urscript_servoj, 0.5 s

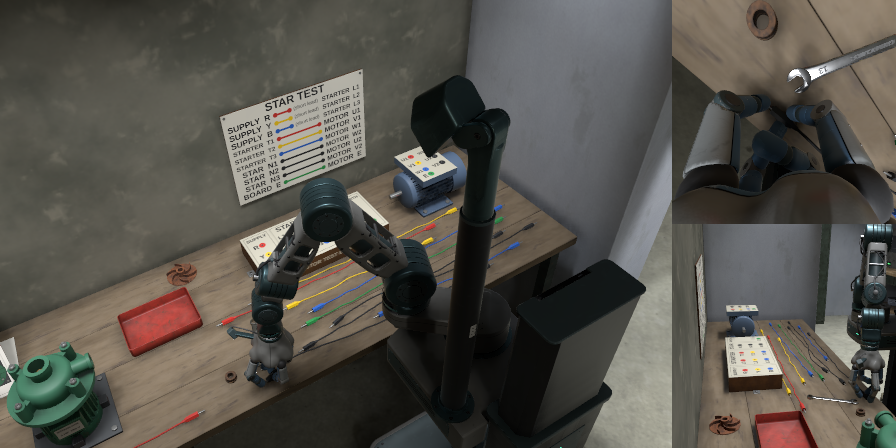R joints -48 -20 30 126 -1 20 156, 291 430 779, 1 7 -100, 4 -100 -7, 0, tips 0 -38 160, 18 0 159, 0 -23 98, -7 0 152. Torso joints 565. Base. Camera -532 624 2006, 67 -32 -67, -49 -87 -7
servoj([-0.8309, -0.3531, 0.5214, 2.2031, -0.0182, 0.3451, 2.7182])
rq_move(255)
set_thumb([0.000, -0.038, 0.160])
set_index([0.018, 0.000, 0.159])
set_middle([0.000, -0.023, 0.098])
set_ring([-0.007, 0.000, 0.152])
set_torso([0.565])
set_base([0.000, 0.000, 0.0000])

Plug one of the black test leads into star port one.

servoj([-0.8193, -0.3438, 0.4126, 2.2078, -0.0468, 0.4546, 2.7133])
set_thumb([0.000, -0.040, 0.159])
set_index([0.010, 0.000, 0.154])
set_middle([0.000, -0.023, 0.099])
set_ring([0.005, 0.000, 0.144])
set_base([0.000, 0.000, -0.0003])
